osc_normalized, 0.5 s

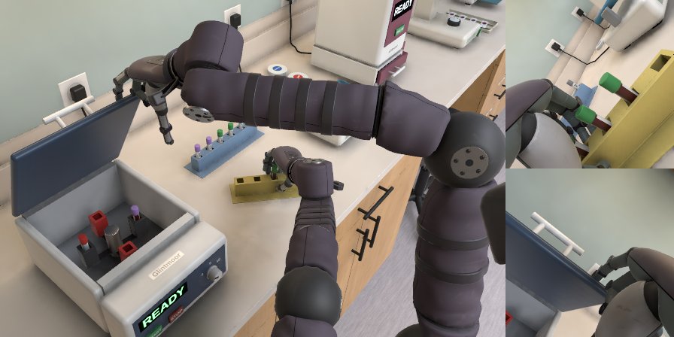R 662 -165 370, 30 1 -95, 95 4 30, 81, tips 15 -24 137, 15 109 140, 6 35 80, -9 32 70, -23 32 63. L 580 -496 38, 46 -4 -89, -63 69 -35, 28, tips 15 -18 140, 21 -61 140, 4 -61 140, -12 -60 136, -27 -59 121. Camera 49 262 868, 48 -59 -65, -77 -64 1

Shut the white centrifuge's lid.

[-0.467, 0.001, -0.365, -0.010, 0.195, 0.000, -0.40, 0.000, 0.000, 0.000, 0.000, 0.000, 0.000, 0.000, 0.000, 0.000, 0.000, 0.000, 0.000, 0.000, 0.000, 0.000, 0.000, 0.000, 0.000, 0.000, 0.000, 0.000, 0.78, 0.000, 0.000, 0.000, 0.000, 0.000, 0.000, 0.000, 0.000, 0.000, 0.000, 0.000, 0.000, 0.000, 0.000, 0.000]
